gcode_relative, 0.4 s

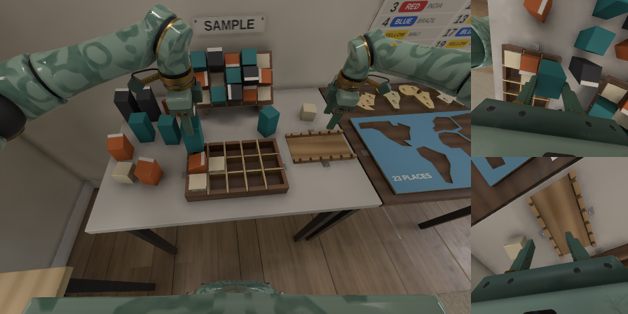R 620 -308 101, 1 0 -100, -99 16 -1, 61. L 530 118 169, 0 1 -100, 100 8 0, 48. Base. Camera 170 -1 528, 57 0 -82, -1 -100 0

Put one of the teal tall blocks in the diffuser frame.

T2 G91 G1 X-1.1 Y-3.6 Z-12.1 A0.0 B0.0 C0.0 S37.9
